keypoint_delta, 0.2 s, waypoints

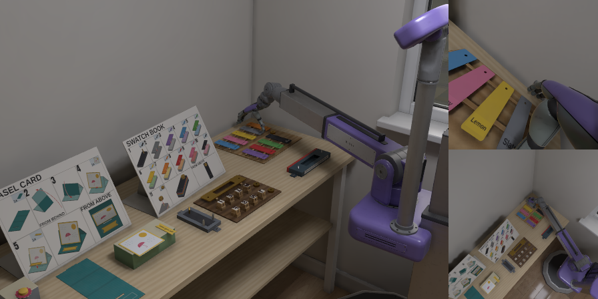R 122 1096 2442, 2 100 -1, -79 2 61, 93, tips 15 -25 115, 21 118 110, 4 119 114, -13 119 111, -29 114 88. Base. Camera 1135, 0 45 90, 100 0 0

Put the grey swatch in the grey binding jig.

R500518499500501501500501501t500500500i500501500m500500501l500500500 B500500500
